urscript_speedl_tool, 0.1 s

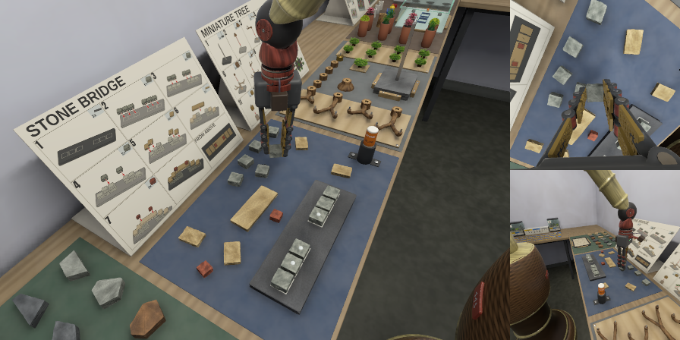R 31 469 565, -1 100 1, 100 1 6, 29. Base. Camera 545, -3 70 72, 100 4 0

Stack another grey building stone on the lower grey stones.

speedl(in_tool([-0.232, 0.014, -0.002, 0.01, -0.01, 0.46]), a=5)
rq_move(210)
set_base([0.000, 0.000, 0.00])
